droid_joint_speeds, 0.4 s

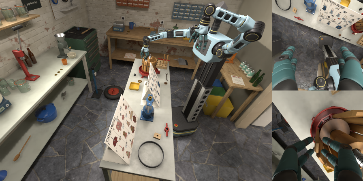R joints 64 50 -70 64 -105 81 59, 554 -399 210, 1 0 -100, -68 73 -1, 22, tips 19 -18 131, 19 20 131, -19 18 131, -19 -19 131. L joints -4 140 35 97 -35 102 -58, 368 258 645, 0 0 -100, 0 -100 0, 112, tips 19 66 131, 19 -66 131, -19 -66 131, -19 66 131. Torso joints 922. Base. Camera 1007 1108 1022, -18 -73 -66, -98 20 6

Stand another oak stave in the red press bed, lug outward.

[0.13, 0.09, 0.04, 0.14, 0.03, 0.19, 0.00, 0.81, 0.000, 0.000, 0.000, 0.000, 0.000, 0.000, 0.000, 0.000, 0.000, 0.000, 0.000, 0.000, 0.00, 0.00, 0.00, 0.00, 0.00, 0.00, 0.00, 0.00, 0.000, 0.000, 0.000, 0.000, 0.000, 0.000, 0.000, 0.000, 0.000, 0.000, 0.000, 0.000, 0.000, 0.000, 0.000, 0.000]
